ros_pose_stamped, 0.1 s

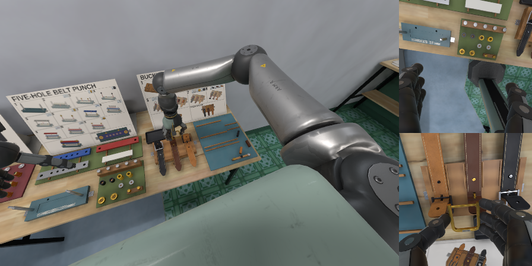R 559 -62 118, -1 2 -100, 8 100 2, 45, tips 0 -33 145, 23 30 147, 0 30 147, -23 29 147. L 400 340 346, 0 0 -100, 0 -100 0, 126, tips 0 76 145, 23 -74 147, 0 -74 147, -23 -74 147. Base. Head -22 54. Camera 123 -25 707, 54 -22 -81, -37 -93 0
right_pose: {position: {x: 0.5590, y: -0.0616, z: 0.1181}, orientation: {x: -0.039, y: -0.999, z: -0.008, w: 0.006}}
right_gripper: {position: 0.0453}
right_thumb: {thumb_x: 0.0000, thumb_y: -0.0328, thumb_z: 0.1447}
right_index: {index_x: 0.0230, index_y: 0.0296, index_z: 0.1469}
right_middle: {middle_x: 0.0000, middle_y: 0.0302, middle_z: 0.1465}
right_ring: {ring_x: -0.0230, ring_y: 0.0287, ring_z: 0.1465}
left_pose: {position: {x: 0.3998, y: 0.3399, z: 0.3463}, orientation: {x: -1.000, y: 0.000, z: 0.001, w: 0.000}}
left_gripper: {position: 0.1261}
left_thumb: {thumb_x: 0.0000, thumb_y: 0.0757, thumb_z: 0.1449}
left_index: {index_x: 0.0230, index_y: -0.0740, index_z: 0.1466}
left_middle: {middle_x: 0.0000, middle_y: -0.0740, middle_z: 0.1466}
left_ring: {ring_x: -0.0230, ring_y: -0.0740, ring_z: 0.1466}
base: {forward: 0.0000, left: 0.0000, turn_left: 0.000}
head: {pan: -0.384, tilt: 0.943}

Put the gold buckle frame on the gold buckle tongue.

right_pose: {position: {x: 0.5658, y: -0.0414, z: 0.1099}, orientation: {x: -0.039, y: -0.999, z: -0.010, w: 0.004}}
right_gripper: {position: 0.0304}
right_thumb: {thumb_x: 0.0000, thumb_y: -0.0235, thumb_z: 0.1431}
right_index: {index_x: 0.0230, index_y: 0.0237, index_z: 0.1458}
right_middle: {middle_x: 0.0000, middle_y: 0.0264, middle_z: 0.1458}
right_ring: {ring_x: -0.0230, ring_y: 0.0248, ring_z: 0.1456}
left_pose: {position: {x: 0.3996, y: 0.3395, z: 0.3464}, orientation: {x: -1.000, y: 0.000, z: 0.002, w: 0.001}}
head: {pan: -0.381, tilt: 0.944}
